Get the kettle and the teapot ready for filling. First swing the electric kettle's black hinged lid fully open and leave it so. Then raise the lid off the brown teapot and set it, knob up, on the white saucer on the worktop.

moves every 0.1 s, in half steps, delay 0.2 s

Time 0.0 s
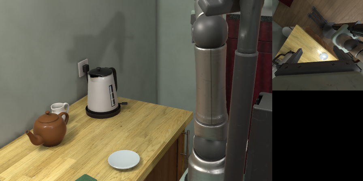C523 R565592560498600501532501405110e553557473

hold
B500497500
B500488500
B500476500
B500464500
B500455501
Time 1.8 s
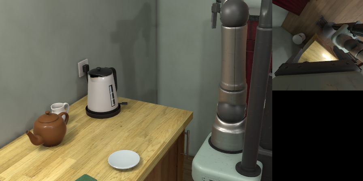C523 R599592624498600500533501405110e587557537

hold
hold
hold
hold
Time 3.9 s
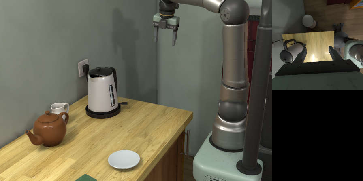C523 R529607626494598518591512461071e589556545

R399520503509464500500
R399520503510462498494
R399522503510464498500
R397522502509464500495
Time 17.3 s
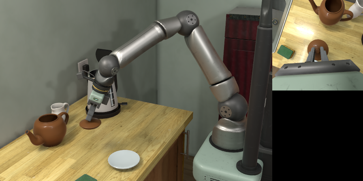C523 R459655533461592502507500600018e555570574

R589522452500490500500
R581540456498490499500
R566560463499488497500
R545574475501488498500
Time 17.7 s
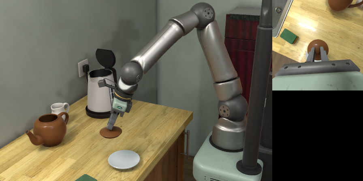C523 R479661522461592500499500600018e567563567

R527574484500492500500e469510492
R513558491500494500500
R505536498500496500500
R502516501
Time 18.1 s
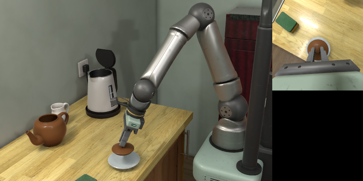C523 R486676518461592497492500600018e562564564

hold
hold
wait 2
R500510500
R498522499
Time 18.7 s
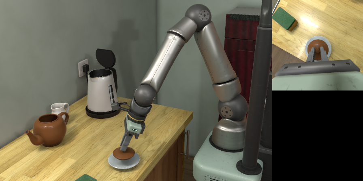C523 R486678518461592497491500600018e561565564

R497526501
R499524502
R500520500
R500514500
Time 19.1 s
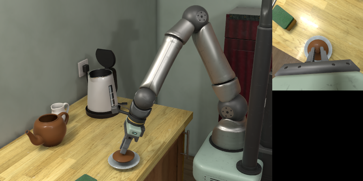C523 R485683518461592497491500600018e557566563

R500506500
hold
hold
R500500500500500500521
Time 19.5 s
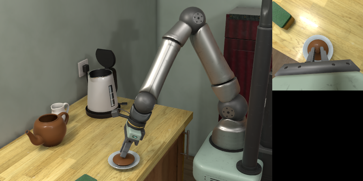C523 R485685518461592497491500600018e555567563

hold
hold
hold
R503494499
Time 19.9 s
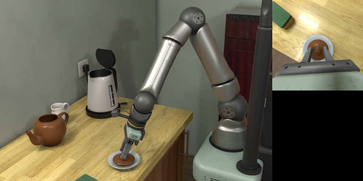C523 R485685518461592497491500600039e555567563

R506482501
R513462502
R519440502
R517424501e572474503
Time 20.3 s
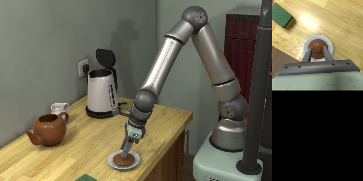C523 R487681518461592497491500600039e560565563

R511420501e568480506
R505432503
R503454499
R500476500
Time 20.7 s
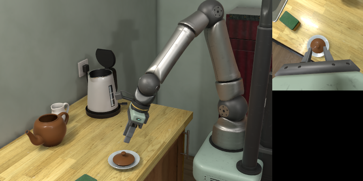C523 R490664519461592497492500600039e575560563

hold
hold
R501500498
hold
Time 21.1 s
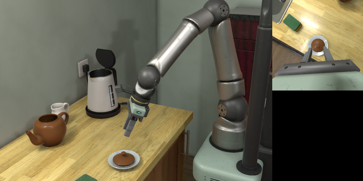C523 R490661519461592497491500600039e577559563

R500500500
hold
hold
hold
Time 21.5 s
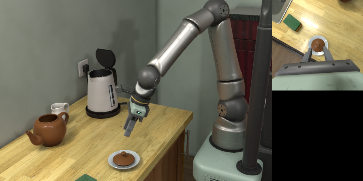C523 R490661519461592497491500600039e577559563

hold
hold
hold
hold
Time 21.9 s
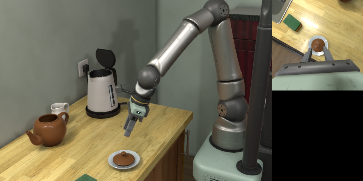C523 R490661519461592497491500600039e577559563

done
